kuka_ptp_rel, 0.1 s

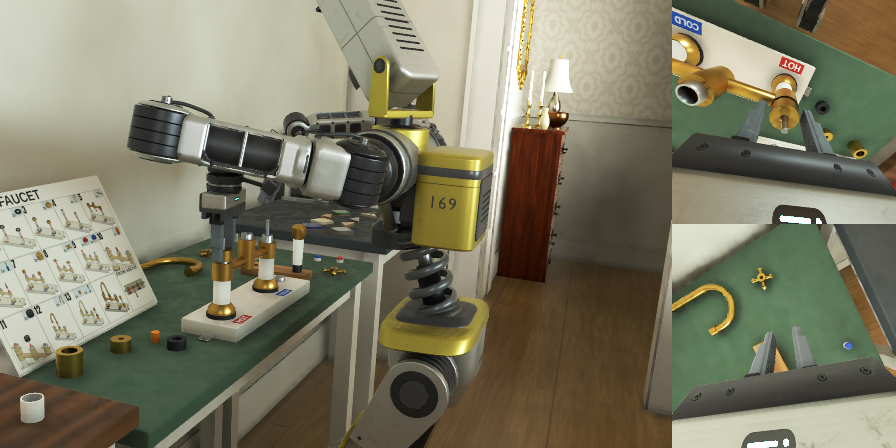R joints 120 73 -122 105 -102 67 49, 489 -400 184, 41 -11 -91, -26 -97 0, 24. L joints 102 32 -101 119 -83 82 -87, 350 83 158, 0 0 -100, -13 99 0, 48. Torso joints 403. Base. Camera -290 1269 502, 32 -92 -20, -94 -34 6

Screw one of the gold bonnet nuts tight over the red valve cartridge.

L: PTP_REL {A1 0.16, A2 -0.03, A3 -0.14, A4 0.02, A5 0.07, A6 -0.12, A7 12.40}
